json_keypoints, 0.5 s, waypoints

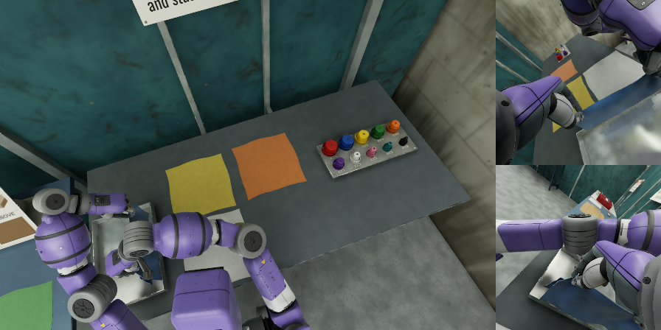R 429 203 177, 0 0 -100, 0 100 0, 0, tips 15 41 125, 23 54 125, 8 53 126, -10 43 55. L 599 203 184, 0 0 -100, 0 100 0, 0, tips 15 -43 122, 17 -57 123, 6 -45 62, -10 -44 55. Base. Camera 219 -154 989, 46 -8 -88, -30 -95 -8
{"right": {"points": [428.1, 202.5, 297.4, 428.5, 192.5, 177.4, 428.6, 212.5, 177.4], "thumb": [15.4, 41.3, 125.1], "index": [23.0, 54.4, 125.2], "middle": [7.8, 53.1, 126.0], "ring": [-10.0, 42.9, 55.3]}, "left": {"points": [599.1, 202.6, 304.1, 599.2, 212.5, 184.1, 599.3, 192.5, 184.1], "thumb": [15.1, -43.1, 121.5], "index": [16.5, -57.2, 123.2], "middle": [6.4, -45.1, 62.4], "ring": [-10.1, -43.5, 55.5]}, "base": [0.0, 0.0, 0.000]}

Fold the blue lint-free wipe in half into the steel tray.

{"right": {"points": [428.7, 202.2, 297.2, 429.0, 192.2, 177.2, 429.0, 212.3, 177.2], "thumb": [18.1, 66.4, 114.3], "index": [21.1, 44.4, 121.3], "middle": [5.3, 40.3, 119.5], "ring": [-10.0, 42.3, 55.8]}, "left": {"points": [599.5, 202.0, 304.0, 599.6, 211.9, 184.0, 599.7, 191.9, 184.0], "thumb": [18.4, -62.7, 112.3], "index": [20.4, -37.8, 114.1], "middle": [6.3, -45.2, 62.4], "ring": [-10.0, -43.6, 55.5]}, "base": [7.0, 68.4, 0.000]}
